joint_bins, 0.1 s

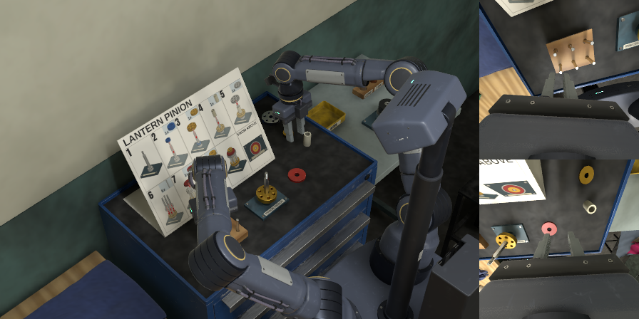R joints 0 31 17 78 -25 88 22, 486 -181 121, -15 0 -99, 0 -100 0, 35. L joints 40 24 65 105 -41 78 16, 407 200 96, -1 -1 -100, -38 -93 1, 16. Torso joints 535. Base. Camera -466 896 1504, 52 -47 -72, -69 -72 -3

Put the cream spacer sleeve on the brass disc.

135 126 126 130 126 120 120 81 128 128 128 128 128 128 128 38 128 128 128 128
